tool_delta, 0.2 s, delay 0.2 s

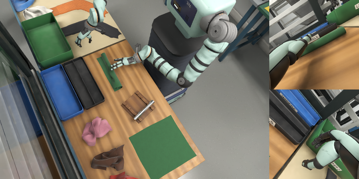R -210 1032 748, 0 100 1, -87 0 -49, 46, tips 13 10 104, 17 69 105, 4 69 105. L 0 1147 672, -53 85 3, 71 43 56, 25, tips 47 -87 63, 22 -120 81, 3 -129 86. Base. Camera 1938, 8 91 40, 100 -8 0

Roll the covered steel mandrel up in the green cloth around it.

R500500500t500500500i500500500m500500500 L501509496500500500499t499500500i501500501m500501501 B510500500
